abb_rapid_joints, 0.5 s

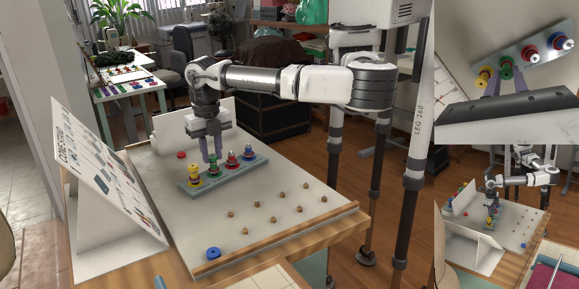R joints -50 96 85 113 82 92 33, 690 -52 83, 0 -1 -100, -100 9 0, 26. Torso joints 627. Base. Camera 1040 666 501, -41 -80 -44, -86 50 -10
MoveAbsJ [-50.4,96.3,85.3,112.6,81.9,91.7,32.6], vmax, fine, tool0;
g_MoveTo 26.3;
Set_torso [626.9];
Set_base [0.0,0.0,0.0];

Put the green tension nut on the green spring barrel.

MoveAbsJ [-50.2,93.1,83.4,113.3,84.8,94.8,101.1], vmax, fine, tool0;
g_MoveTo 0.0;
Set_torso [628.1];
Set_base [-0.1,0.1,0.0];
